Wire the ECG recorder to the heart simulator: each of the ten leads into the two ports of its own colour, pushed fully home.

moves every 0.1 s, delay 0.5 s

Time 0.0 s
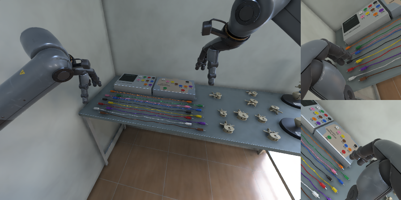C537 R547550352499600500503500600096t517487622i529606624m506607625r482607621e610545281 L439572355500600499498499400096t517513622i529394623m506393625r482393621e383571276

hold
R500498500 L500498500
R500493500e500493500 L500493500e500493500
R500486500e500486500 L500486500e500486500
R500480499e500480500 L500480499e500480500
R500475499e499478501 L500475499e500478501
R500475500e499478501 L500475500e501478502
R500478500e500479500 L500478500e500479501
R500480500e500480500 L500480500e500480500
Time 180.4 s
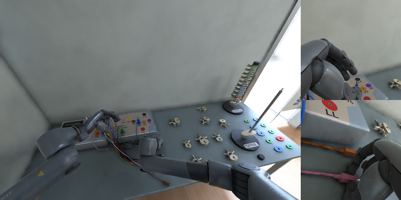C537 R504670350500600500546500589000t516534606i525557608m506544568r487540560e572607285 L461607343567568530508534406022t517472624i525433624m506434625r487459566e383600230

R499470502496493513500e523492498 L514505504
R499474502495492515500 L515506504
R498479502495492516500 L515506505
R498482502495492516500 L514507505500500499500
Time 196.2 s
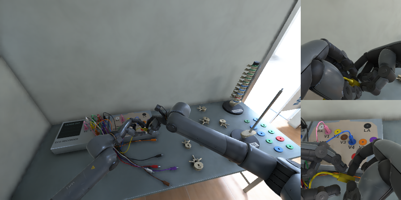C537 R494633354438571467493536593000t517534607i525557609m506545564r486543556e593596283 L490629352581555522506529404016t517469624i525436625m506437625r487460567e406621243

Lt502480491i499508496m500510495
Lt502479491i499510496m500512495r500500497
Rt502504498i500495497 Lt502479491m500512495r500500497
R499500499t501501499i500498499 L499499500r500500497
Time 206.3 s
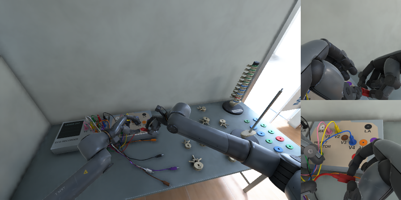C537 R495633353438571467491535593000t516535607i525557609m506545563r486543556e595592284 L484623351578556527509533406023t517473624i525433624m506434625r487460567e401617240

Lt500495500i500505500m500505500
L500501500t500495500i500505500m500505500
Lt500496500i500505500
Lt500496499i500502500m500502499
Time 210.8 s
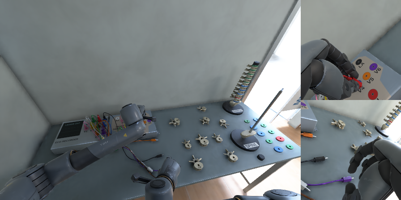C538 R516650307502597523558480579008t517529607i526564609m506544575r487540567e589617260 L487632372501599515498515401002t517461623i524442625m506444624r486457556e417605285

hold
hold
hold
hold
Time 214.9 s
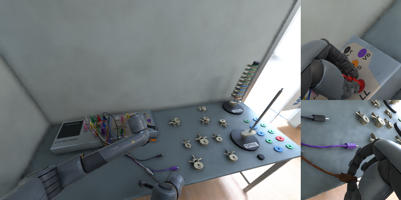C537 R520660300498600500560501580001t516534607i525557608m506545563r486543556e588622245 L487649375496599514497514401005t517463623i525441625m506443624r486457556e420608284

R489488529498488515500 L495460487502501492500t500503500i500499500m500498500r500502506
R489490528498488515500 L493465485503501487500r500501505
R489491529498489515500t504512495 L493475486504502484500
R489492530498489515500 L493482486505502482500i500501500
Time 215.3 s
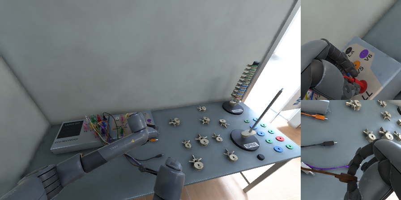C538 R513647310480598495547514587001t516534607i525557608m506545563r486543556e589620250 L486645374496599514497514401015t517468623i525436625m506437624r487458558e418607284

R489492531498489515500 L493484486505502482500
R488492534498488515500 L493487486505502482500
R487492537499489515500 L493488485505502482500
R485491542499490514500 L493490484504502482500
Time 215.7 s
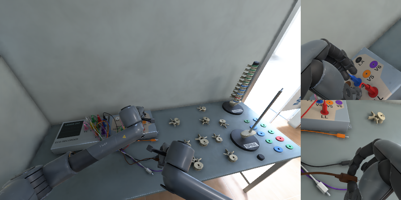C537 R508641322461591486526525593001t516534607i525557608m506545563r486543556e590618254 L485630369511598518498518402023t517473623i525433625m506433624r487460565e409607279

R483491545498491512500 L493490482505502482500
R485493538499494508500 L494491478505502482500
R490495527 L495492476505502483500
R495498513 L499497477504502488500
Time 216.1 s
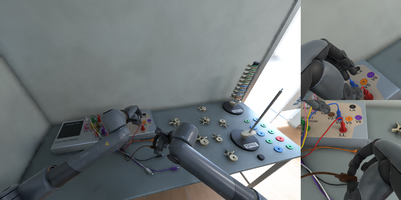C537 R501637338444579474500532595000t516534607i525557608m506545563r486543556e588616262 L483622363540588525502527404023t517473623i525434624m506433624r487460566e402611265

L504502482502501493500e500505478
Re503499501 L504503491
L502502497500500499500
hold
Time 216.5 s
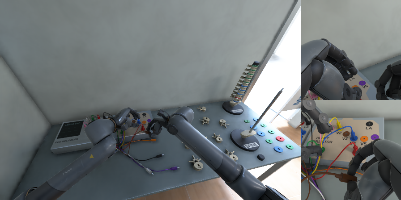C538 R495633352438571467487533594000t516534607i525557608m506545563r486543556e581612274 L481618355560575529506532405023t517473623i525434624m506433624r487460566e398614248

L500501500
R500500500
Rt505512494
R500500500
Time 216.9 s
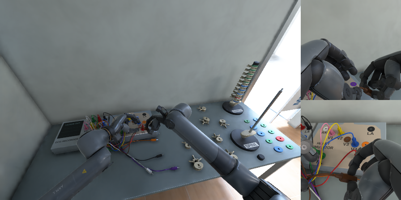C537 R494633354438571467488532594000t516534607i525557608m506545563r486543556e581611275 L482618349567568530508534406023t517473623i525434624m506433624r487460566e398615242

R500499498
L500501500
hold
L501500500
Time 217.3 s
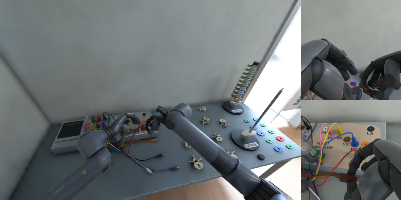C537 R494633354438571467488532594000t516534607i525557608m506545563r486543556e581612276 L482618349567568530508534406023t517473623i525434624m506433624r487460566e398616242

hold
L501501500500501500500
L504505501502503500500
L509509503504504501500
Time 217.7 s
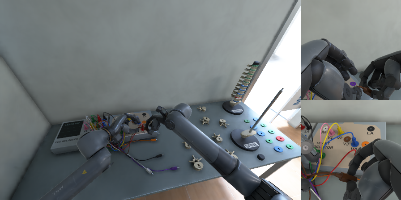C537 R494632354438571467488532594001t517534607i525557608m506545563r486543556e581612275 L482618349567568530508534406023t517473623i525434624m506433624r487460566e399616242

L512512504505505502500
L513513504505505502500
L514514504
L513513504501501500500t500499500i500502500m500502500
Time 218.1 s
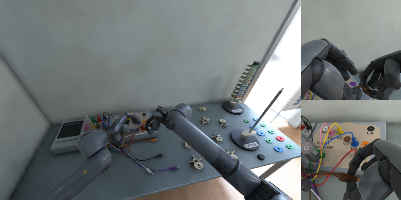C537 R494632354438571467488532594001t517534607i525557608m506545563r486543556e581612275 L482618349567568530507534406023t517473623i525434624m506433624r487460566e398616243

L510510503t500497500i500504500m500504500
L506506502i500504500m500504500
Lt500497500i500505500m500504500
Li500505500m500504500
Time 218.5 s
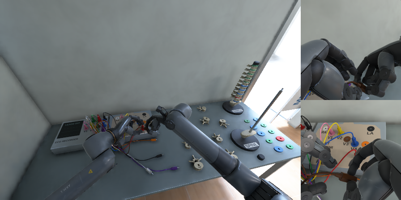C537 R494632354438571467488532594001t517534607i525557608m506545563r486543556e581612275 L488624351568567530500541409023t517473623i525434624m506433624r487460566e402618244

Lt500498501i500505500m500504500
L500500500t500498501m500499500
Lt500497500
Lt500495500
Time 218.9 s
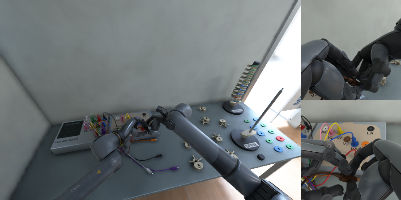C537 R494632354438571467488532594001t517534607i525557608m506545563r486543556e581612275 L491628352568567529499541409016t517470623i525437625m506437624r487460566e405620245

Lt500492498i500505499m500505499
Rt503509495i500493497 Lt502482493i499510496m500511496r500500498
R500499499t501503499i500497499 L499499499t503478491i499513495m500513495r500500497
R499498499t500499500i500500499 L498498499r500500497
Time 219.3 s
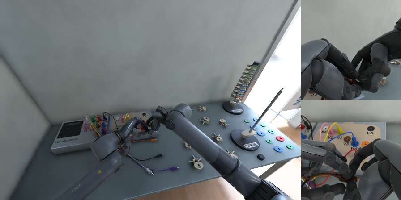C537 R494633354438571467488532594001t517534607i525557608m506545563r486543556e581612275 L491628352568567529499541409011t517467624i524442625m506438624r487460566e405620245

Rt500498500i500501499 Lm500512495r500500497
Rt500498500i500502500 Lr500500497
R501500500t500498500i500502500 Lr500500497
R503499501t500495500i500505500m500499502r500499502
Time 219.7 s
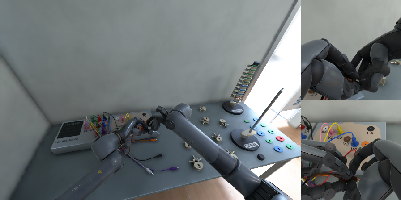C537 R494632354438571467488532594001t517534607i525558609m506545563r486543556e581612275 L491628352568567529499541409004t517463623i524445624m506440624r487460565e405620245

R507497503m500499506r500498506 Lt502479491r500499497
R510496505i500504500m500498507r500497506
R512496505m500499507r500498506
R511496505t501500500m500500506r500499505 Lr500499499
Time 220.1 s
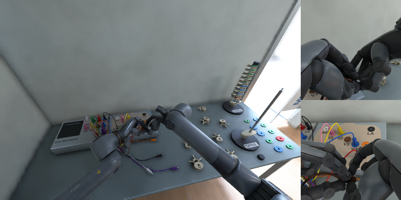C537 R494632354438571467488532594004t517532607i525560608m506545563r486543556e581612275 L491627352568567529499541409003t517463623i524445624m506441624r487460561e405620245

R507497503
Rr500500502
Rm500500501 Lr500499499
Rm500500501r500500501
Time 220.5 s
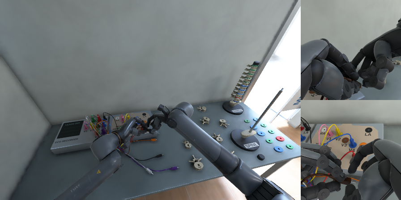C537 R498631355438571467488532594010t517527607i526565608m506543570r487540563e583611275 L491627352568567529499541409003t517462623i524445624m506441624r487459558e405620245

hold
hold
R505505495501500498500t500501500 L493493506500499502500
R510510489502500496500t500505499i499496499m500500498r500500498 L487487512499499505500
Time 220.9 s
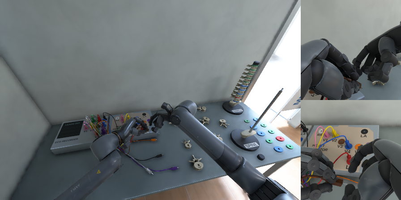C537 R500630356438571467488532594010t518528607i526565608m506544575r487540567e584610276 L491627352568567529499541409003t517462623i524445624m506441624r486457556e405620245

R511512487504501492500t500501500i500499500m500501500r500501500 L485485520496498510500
R510511487505501489500t501505498i500495498m500500498r500500498 L487487525494497514500
R509510489506502487500t500499500i500499500m500500501r500500501 L489489526494496516500t503478491m500513494
R507509490506502487500t500504499i499496499m500500499r500500499 L490492523494496516500
R506509490506501487500t499497502i500503502m500500501r500500501 L492494521494496516500t503475489i499513495m500515493
R506509491506501487500m500500501 L493496521495496516500t504472487i499514494m500516492
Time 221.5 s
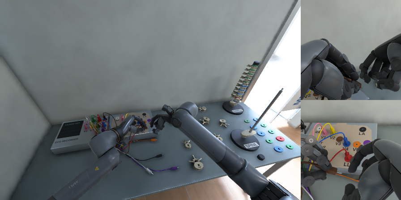C537 R503633353442576470490530595007t518530607i525563608m506544574r487540566e587611272 L486623357562573529498538408003t517462623i524445624m506441624r486457556e400615252

R506508492506502487500t500497501 L494498521495496516500t504471485i499515493m500517491
R505508492506502487500 L493499521494496516500t503477490i499512495m500514493
R505509492506501487500 L493501522494496516500e512481531
R506510491506501487500 L493505523494496516500t504474488i499513494m500515492
